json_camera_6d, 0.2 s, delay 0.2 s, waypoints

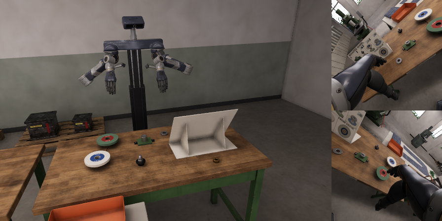R -390 -153 1620, 3 93 38, 18 37 -91, 96, tips 15 -12 123, 21 106 124, 4 106 125, -13 107 122, -28 104 102. L -43 -171 1702, 3 93 38, -18 -37 91, 96, tips 15 12 123, 21 -106 124, 4 -106 125, -13 -107 122, -28 -104 102. Base. Camera 782, -3 -92 -38
{"right": {"position": [-0.390, -0.153, 1.620], "rotation": [0.984, -0.095, 0.152, 0.177, 0.367, -0.913], "gripper": 0.096, "thumb": [0.015, -0.012, 0.123], "index": [0.021, 0.106, 0.124], "middle": [0.004, 0.106, 0.125], "ring": [-0.013, 0.107, 0.122], "little": [-0.028, 0.104, 0.102]}, "left": {"position": [-0.043, -0.171, 1.702], "rotation": [-0.983, 0.096, -0.157, -0.181, -0.367, 0.912], "gripper": 0.096, "thumb": [0.015, 0.012, 0.123], "index": [0.021, -0.106, 0.124], "middle": [0.004, -0.106, 0.125], "ring": [-0.013, -0.107, 0.122], "little": [-0.028, -0.104, 0.102]}, "base": [0.000, 0.000, 0.000]}

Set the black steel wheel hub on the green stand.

{"right": {"position": [-0.391, -0.150, 1.617], "rotation": [0.984, -0.098, 0.151, 0.177, 0.369, -0.912], "gripper": 0.096, "thumb": [0.015, -0.012, 0.123], "index": [0.021, 0.106, 0.124], "middle": [0.004, 0.106, 0.125], "ring": [-0.013, 0.107, 0.122], "little": [-0.028, 0.104, 0.102]}, "left": {"position": [-0.045, -0.168, 1.699], "rotation": [-0.983, 0.099, -0.154, -0.180, -0.368, 0.912], "gripper": 0.096, "thumb": [0.015, 0.012, 0.123], "index": [0.021, -0.106, 0.124], "middle": [0.004, -0.106, 0.125], "ring": [-0.013, -0.107, 0.122], "little": [-0.028, -0.104, 0.102]}, "base": [0.030, -0.022, 0.007]}
